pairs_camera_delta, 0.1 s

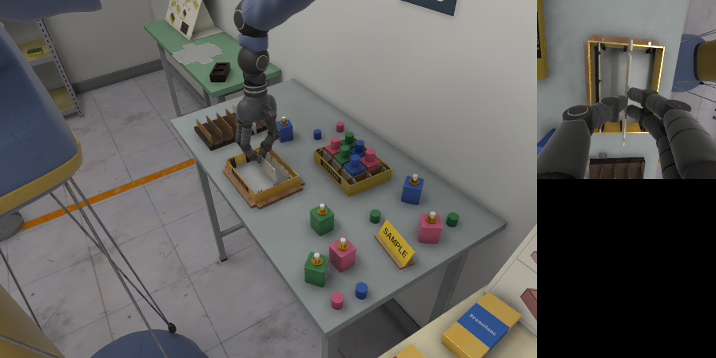R -26 -74 1102, 4 82 58, -87 31 -38, 0, tips 0 -9 176, 15 10 177, -15 10 178. Base. Camera 748, -8 -76 -65

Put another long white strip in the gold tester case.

position x=-1 y=+2 z=+5 rotation rx=+0.0 ry=-0.1 rz=+0.1 grip=+1 thumb thumb_x=+0 thumb_y=+17 thumb_z=-9 index index_x=+0 index_y=-14 index_z=-6 middle middle_x=+0 middle_y=-15 middle_z=-7 | base forward=+0 left=+0 turn_left=+0.0
